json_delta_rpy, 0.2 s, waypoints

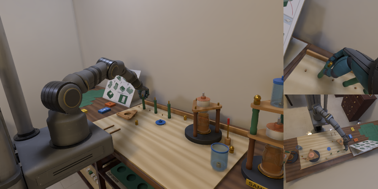R 666 298 101, 7 28 -96, 97 -24 0, 14, tips 13 22 105, 18 50 106, 4 49 106. Base. Camera -94 -618 492, 60 74 -30, 76 -65 -8

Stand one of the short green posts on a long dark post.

{"arm": {"position": {"x": 0.2, "y": 0.1, "z": -0.3}, "rotation": {"roll": -0.4, "pitch": 0.0, "yaw": -0.1}, "grip": 0.00, "thumb": {"thumb_x": 1.0, "thumb_y": 14.0, "thumb_z": -4.0}, "index": {"index_x": -1.0, "index_y": -7.0, "index_z": -3.0}, "middle": {"middle_x": 0.0, "middle_y": -3.0, "middle_z": -2.0}}, "base": {"forward": 0.4, "left": 0.8, "turn_left": 0.0}}
